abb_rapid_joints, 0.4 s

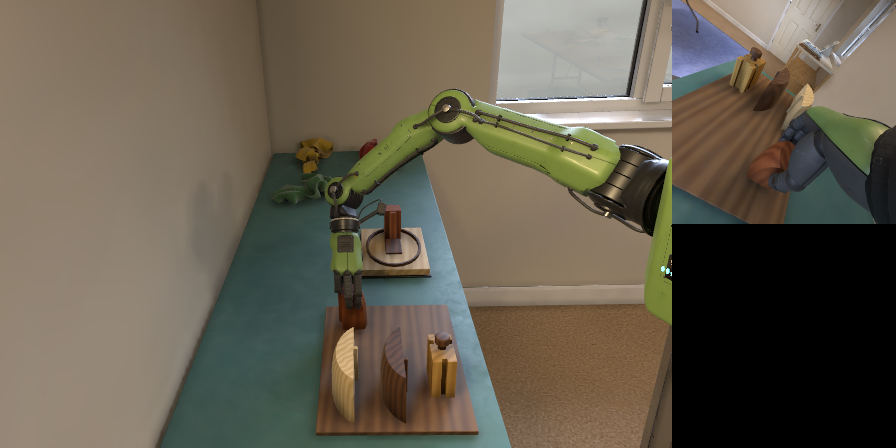R joints -54 116 68 59 62, 436 -511 863, 0 1 -100, 43 90 1, 42, tips 15 17 125, 24 74 125, 6 74 125, -10 40 66. Torso joints 627. Base. Camera 847 431 1547, -33 -83 -44, -92 39 -4
MoveAbsJ [-53.9,116.2,67.8,59.0,61.9], vmax, fine, tool0;
g_MoveTo 42.4;
Set_thumb [15.3,16.7,124.6];
Set_index [23.6,74.1,125.3];
Set_middle [6.4,74.0,125.4];
Set_ring [-9.8,39.9,65.7];
Set_torso [626.5];
Set_base [0.0,0.0,0.0];

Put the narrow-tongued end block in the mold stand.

g_MoveTo 24.7;
Set_thumb [16.2,35.4,120.8];
Set_index [22.9,65.1,123.5];
Set_middle [6.4,65.1,122.7];
Set_ring [-9.8,39.9,62.7];
